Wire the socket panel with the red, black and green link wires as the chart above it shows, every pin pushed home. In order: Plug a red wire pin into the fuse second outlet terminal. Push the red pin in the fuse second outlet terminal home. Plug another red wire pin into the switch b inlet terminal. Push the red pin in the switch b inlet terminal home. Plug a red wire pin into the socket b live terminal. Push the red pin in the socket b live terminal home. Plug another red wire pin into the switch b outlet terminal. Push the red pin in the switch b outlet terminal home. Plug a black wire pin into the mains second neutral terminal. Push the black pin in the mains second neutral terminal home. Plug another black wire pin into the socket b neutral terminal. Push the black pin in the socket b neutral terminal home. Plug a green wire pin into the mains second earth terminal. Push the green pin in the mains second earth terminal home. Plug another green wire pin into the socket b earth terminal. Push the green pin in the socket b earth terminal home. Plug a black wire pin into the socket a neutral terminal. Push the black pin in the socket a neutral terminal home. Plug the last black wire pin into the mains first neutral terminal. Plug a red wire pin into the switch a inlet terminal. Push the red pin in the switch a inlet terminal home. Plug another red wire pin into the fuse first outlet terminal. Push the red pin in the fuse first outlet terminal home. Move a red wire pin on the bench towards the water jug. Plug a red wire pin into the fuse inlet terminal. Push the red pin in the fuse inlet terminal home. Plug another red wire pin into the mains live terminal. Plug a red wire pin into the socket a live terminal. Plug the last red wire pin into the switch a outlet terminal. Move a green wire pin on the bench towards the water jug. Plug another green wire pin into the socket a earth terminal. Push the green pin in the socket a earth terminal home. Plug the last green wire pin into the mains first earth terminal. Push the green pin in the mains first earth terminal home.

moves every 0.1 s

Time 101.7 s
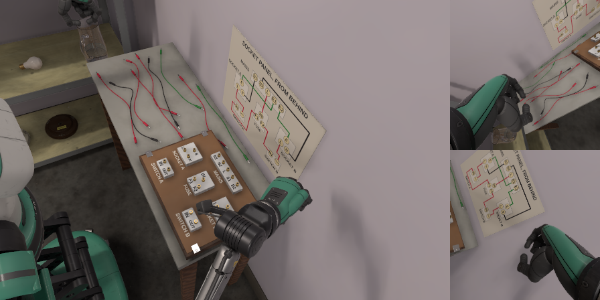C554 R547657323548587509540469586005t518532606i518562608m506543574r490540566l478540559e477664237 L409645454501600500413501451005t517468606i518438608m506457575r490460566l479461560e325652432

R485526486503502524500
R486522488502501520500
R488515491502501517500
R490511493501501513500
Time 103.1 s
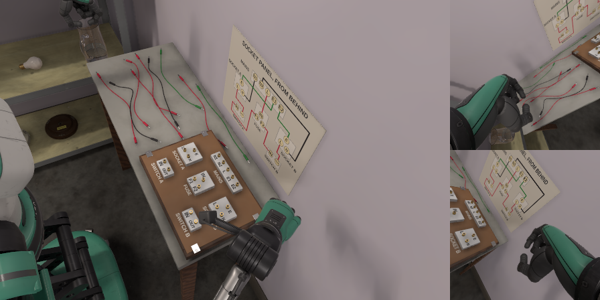C554 R539667317516598510550483585005t518532606i518562608m506543574r490540566l478540559e475665233 L410647455502600498414501450005t517468606i518438608m506457575r490460566l479461560e325655433

L509514505494497497500e501509502
L511515505493497497500
L515519504492496497500
L520521502491496497500e511517506
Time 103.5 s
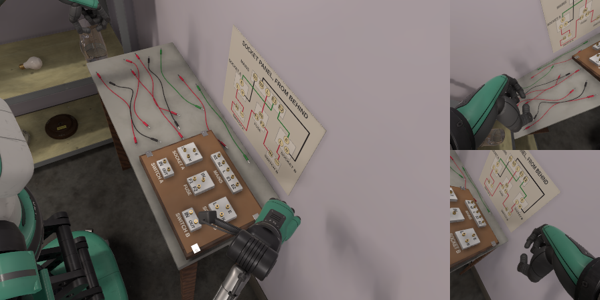C554 R539667317516598510550483585005t518532606i518562608m506543574r490540566l478540559e475665233 L415654457507599488416499446005t517468606i518438608m506457575r490460566l479461560e327659435

Re500497499 L525523499491497497500e515518507
L529523495491498496500e517517507
L535523491491499497500e521518508
L540522486491499498500e525513508
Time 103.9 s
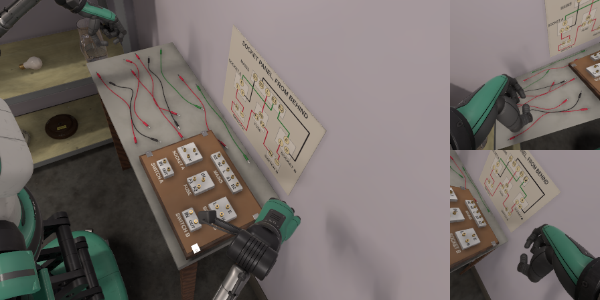C554 R539667317517598510550483585005t518532606i518562608m506543574r490540566l478540559e475664233 L427664455512596475418496443005t517468606i518438608m506457575r490460566l479461560e334667438

L543520481492500499500e527509507
L544519475494501499500e529507506
L545517471496502500500e530502505
L545516467497502501500e533498504
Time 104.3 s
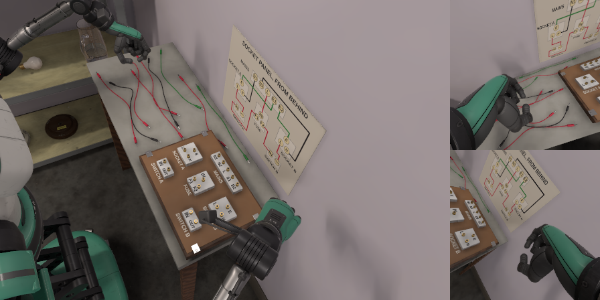C554 R539667317517598510550483585005t518532606i518562608m506543574r490540566l478540559e475664233 L446672446513593466417491445005t517468606i518438608m506457575r490460566l479461560e347669441

L544513465499502501500e534494503
L541512463501502501500e534490501
L537511464503501502500e531486500
L534508465505501502500e529482498
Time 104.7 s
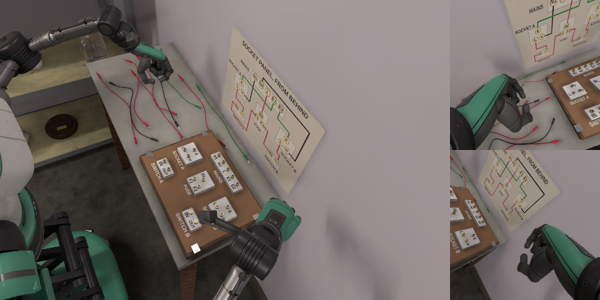C554 R539668317516598510550483585005t518532606i518562608m506543574r490540566l478540559e475664233 L462676433510593465416489447005t517468606i518438608m506457575r490460566l479461560e362665442

L529509469506501502500e528480496
L525508472507501502500e525476494
L521508477508500502500e520478494
L518506482509499501500e518477493
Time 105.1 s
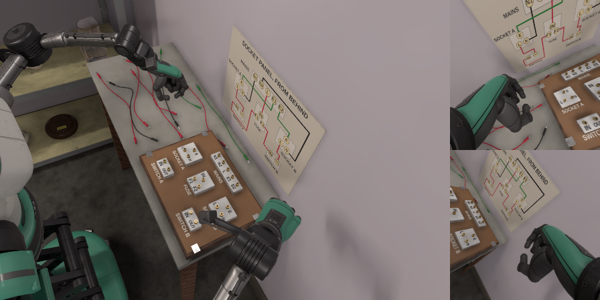C554 R539667317517598510550483585005t518532606i518562608m506543574r490540566l478540559e475664233 L476680420505597475415491447005t517468606i518438608m506457575r490460566l479461560e373656440

L515506488509499501500e514478493
L512504492509499500500e513478492
L508503495508498500500e509482494
L506502496507498500500e507484493
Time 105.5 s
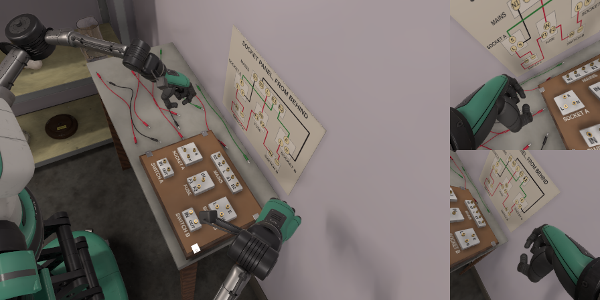C554 R539667317516598510550483585005t518532606i518562608m506543574r490540566l478540559e475664233 L481683417504599488417497445005t517468606i518438608m506457575r490460566l479461560e378647437

L504502498505499500500e506487494
L504501500504499500500e505490495
L502501501503499500500e503494497
hold
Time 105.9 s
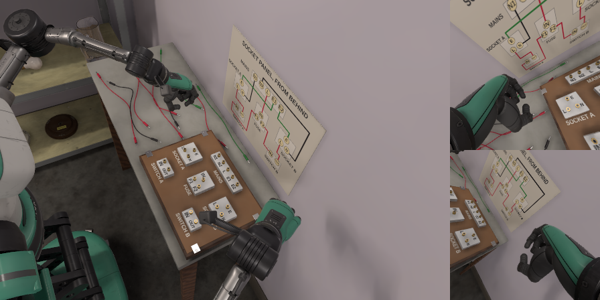C554 R539668317516598510550483585005t518532606i518562608m506543574r490540566l478540559e475664233 L483683417504600494418500443005t517468606i518438608m506457575r490460566l479461560e380643435

hold
hold
hold
R500501500 L500501500
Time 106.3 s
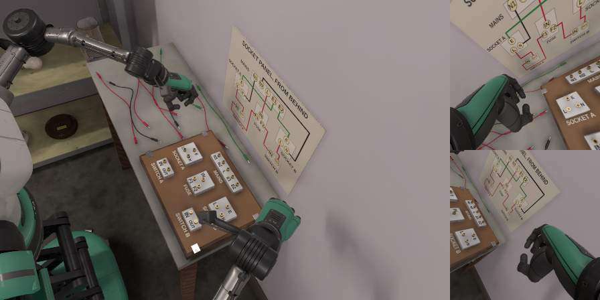C554 R539668317516598510550483585005t518532606i518562608m506543574r490540566l478540559e475664233 L483683417504600494418500443005t517468606i518438608m506457575r490460566l479461560e380643435

R501505499501499500500 L499505501
R503511499502497500500 L498513502
R507521498503494501500 L496525503
R511530498505491501500 L494536504500499500500
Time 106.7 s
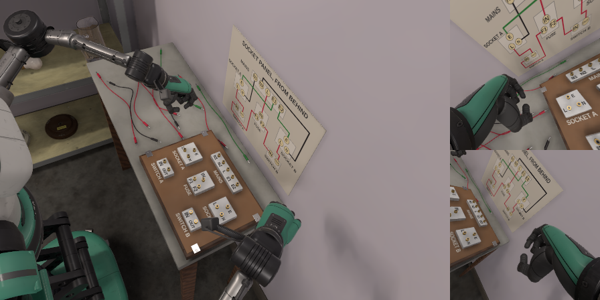C554 R540672316515598513547481586005t518532606i518562608m506543574r490540566l478540559e474666232 L482689417504600494418500443005t517468606i518438608m506457575r490460566l479461560e379645436

R514540497507489501500 L493546506499499500500e493515506
R515544497507488500500 L492550506499499499500
R514542497507489500500 L493548506
R512535498506491500500 L493543505
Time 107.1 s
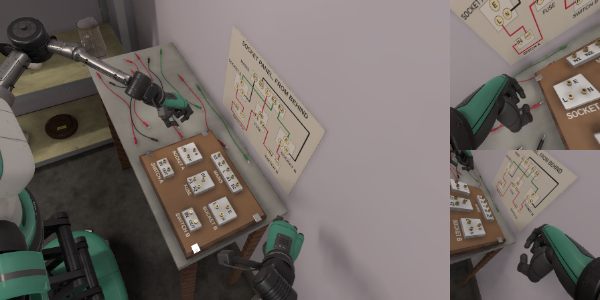C554 R546689316511596525532473591005t518532606i518562608m506543574r490540566l478540559e473672231 L479709420505600494419500442005t517468606i518438608m506457575r490460566l479461560e376653439

R509526498504493501500 L495533504500499500500
R505517499503495500500 L496524502
R502508499 L499513501e501502500
L499507500
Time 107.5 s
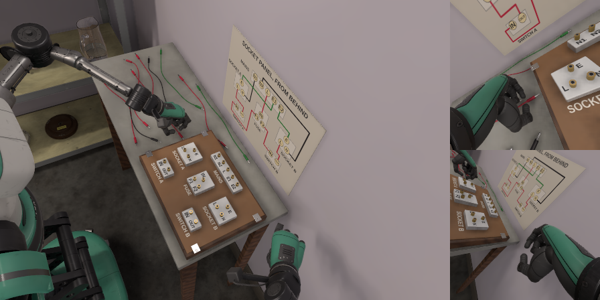C554 R549698316508595530526469591005t518532606i518562608m506543574r490540566l478540559e474676232 L478720421505600494419500441005t517468606i518438608m506457575r490460566l479461560e376657440

hold
hold
hold
hold
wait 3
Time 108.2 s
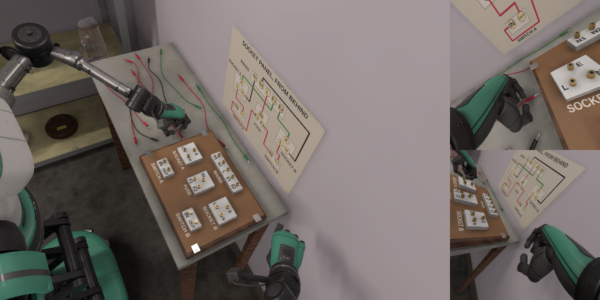C554 R549698316509595530526469591005t518532606i518562608m506543574r490540566l478540559e474676232 L478721421505600494419500441005t517468606i518438608m506457575r490460566l479461560e376656440

R500499500
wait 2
R499499500
hold
L500500500
L502502500500500499500
L504504501
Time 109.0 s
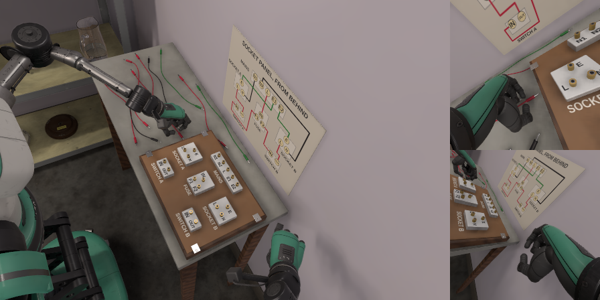C554 R549697316509595530526469591005t518532606i518562608m506543574r490540566l478540559e474676232 L478721421506600494419501441005t517468606i518438608m506457575r490460566l479461560e376657440

L505507501500500499500
L505508501500500499500
L504508501
L502506502
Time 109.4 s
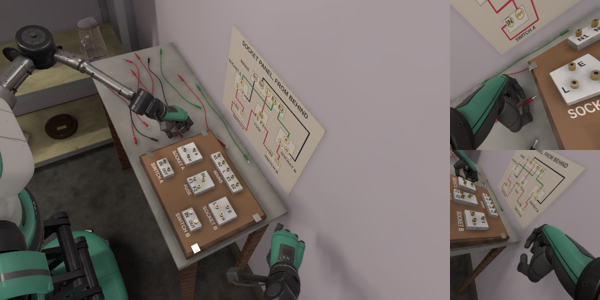C554 R549697316509595530526469591005t518532606i518562608m506543574r490540566l478540559e474676232 L480724422507600494419502441005t517468606i518438608m506457575r490460566l479461560e378658439

L501505501
L501503501
hold
L500500500
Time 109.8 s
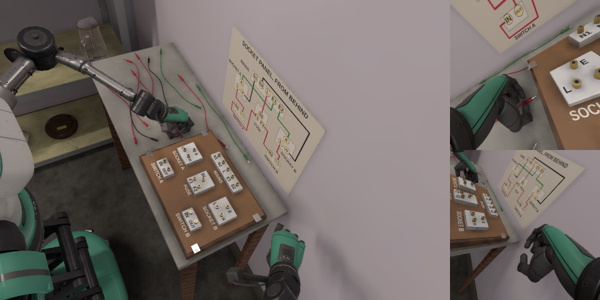C554 R549697316509595530526469591005t518532606i518562608m506543574r490540566l478540559e474676232 L481726422507600494419502441005t517468606i518438608m506457575r490460566l479461560e379659439

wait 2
L500501500
L500502500
L501503500
L500500500
Lt500500501
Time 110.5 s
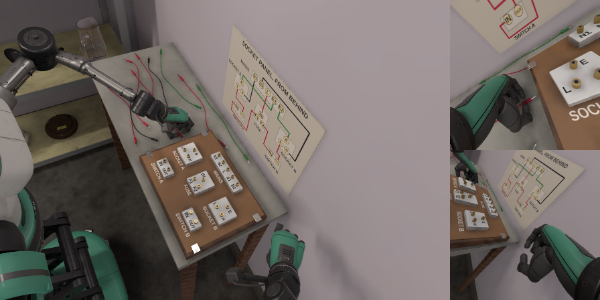C554 R549697316509595530526469591005t518532606i518562608m506543574r490540566l478540559e474676232 L481726422507600494419502441005t517468606i518439608m506457575r490460566l479461560e379659439

hold
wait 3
Lt500496500i500504500
Lt500495500i500505500
hold
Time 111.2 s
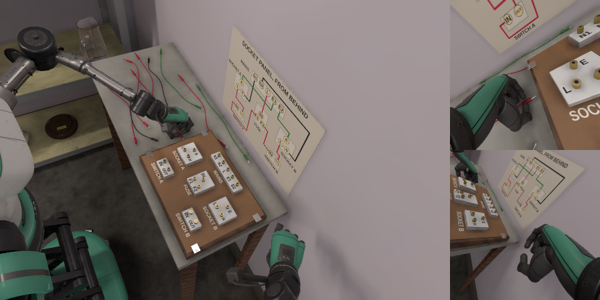C554 R549697316509595530526469591005t518532606i518562608m506543574r490540566l478540559e474676232 L481726422507600494419502441001t517465606i518441608m506457575r490460566l479461560e379659439

Li500505500
Li500505500
Lt500503500i500501500
Lt500500498i500501498m500500499r500500499l500500499
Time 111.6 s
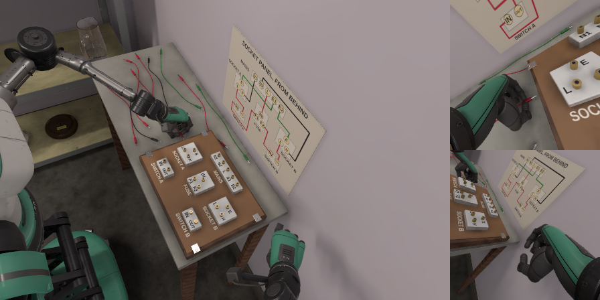C554 R549697316509595530526469591005t518532606i518562608m506543574r490540566l478540559e474676232 L481726422507600494419502441000t517464607i519445608m506457574r490460566l479461560e379659439

Lt501497497i501503497m500500497r500500497l500500497
Lt501495497i501505497l501500497
Li501504498m500500497r500500497
Li501505499m500500497r500500497l501499498
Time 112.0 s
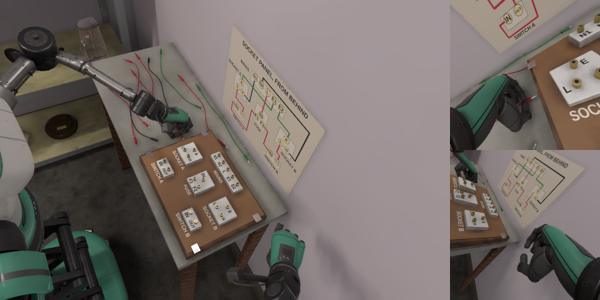C554 R549697316509595530526469591005t518532606i518562608m506543574r490540566l478540559e474676232 L481726422507600494419502441000t518464605i519446607m506457571r490460563l479461557e379659439

Li501505498m500500497l501500498
Lt500495499m500500497r500500497l500500498
Li500505498m500500497r500500497l500500498
hold
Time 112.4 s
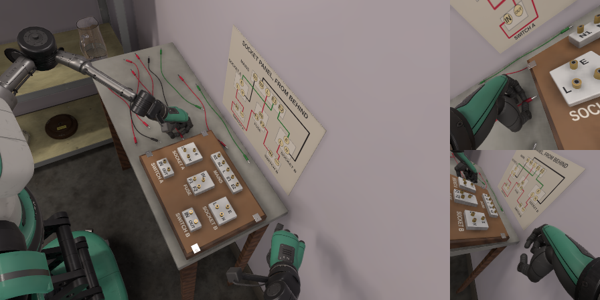C554 R549697316509595530526469591005t518532606i518562608m506543574r490540566l478540559e474676232 L481726422507600494419502441000t518463605i519446607m506457568r491460560l479460554e379659439

Li501506497m500500497r500499497l500499498
hold
L499500500
L499497500t501495498m500499498r499499499l500499499
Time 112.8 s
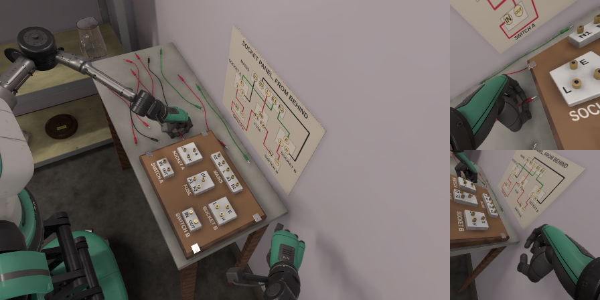C554 R549697316509595530526469591005t518532606i518562608m506543574r490540566l478540559e474676232 L481726422507600494419502441000t517463606i519446608m506457565r491459557l479459552e379659439

L500493499
L501485497502501500500
L502479494504503501500m500499499r500499499l500499499
L503472491508505502500
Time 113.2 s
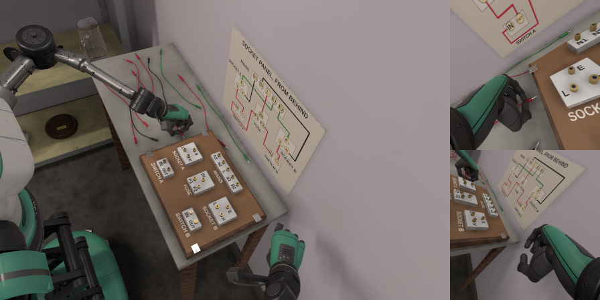C554 R549697316509595530526469591005t518532606i518562608m506543574r490540566l478540559e474676232 L481720421506600496418503443000t518463606i519446608m506455563r490458556l478458551e379657439

L504467487511507502500
L505464484513509503500e512479492
L506463482514510504500e515475489
L507463481515510504500
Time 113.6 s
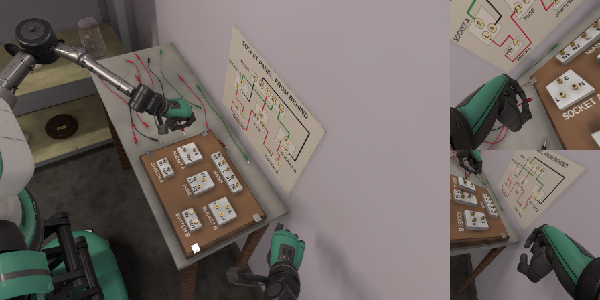C554 R549697316509595530526469591005t518532606i518562608m506543574r490540566l478540559e474676232 L483706416502599513412508454000t518463606i519446608m506455563r490458556l478458551e384649436

L507466479516510504500
L508472476516510504500
L509479472515510504500
L511487467515511503500
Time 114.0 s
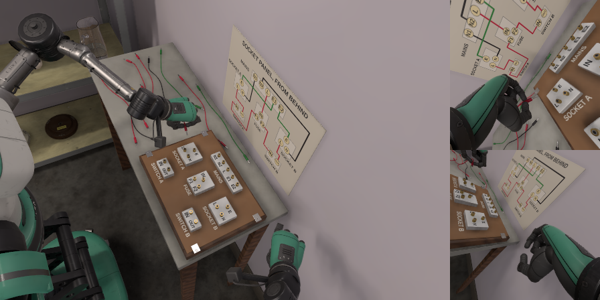C554 R549697316509595530526469591005t518532606i518562608m506543574r490540566l478540559e474676232 L487694407499594535405511469000t518463606i519446608m506455563r490458556l478458551e392641430

L513493463515511503500e529487474
L513497461515510504500e530485469
L513499460515510504500
L513501460515510503500
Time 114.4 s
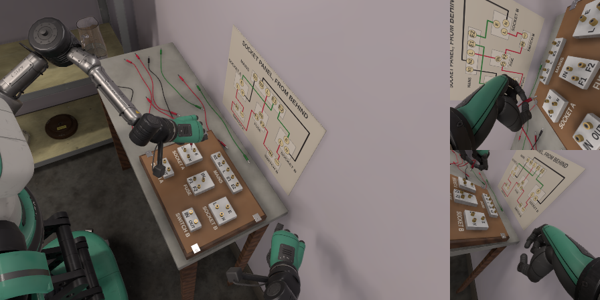C554 R549697316509595530526469591005t518532606i518562608m506543574r490540566l478540559e474676232 L492692391501584554401509486000t518463606i519446608m506455563r490458556l478458551e405636418

L513501460515510503500
L512503461515510503500
L511507465514510503500e522498464
L509512472512509503500
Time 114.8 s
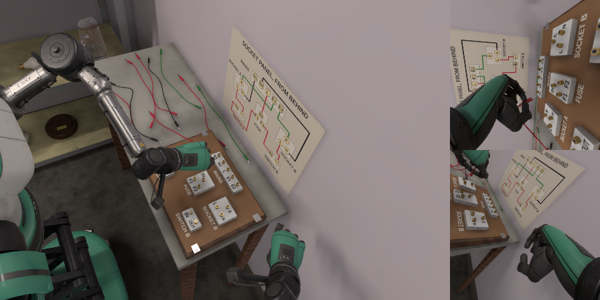C554 R549697316509595530526469591005t518532606i518562608m506543574r490540566l478540559e474676232 L498693376505571571400505502000t518463606i519446608m506455563r490458556l478458551e416635403

L507515480510507502500
L503518489506505501500
L501517495503503500500
L500511499501501500500
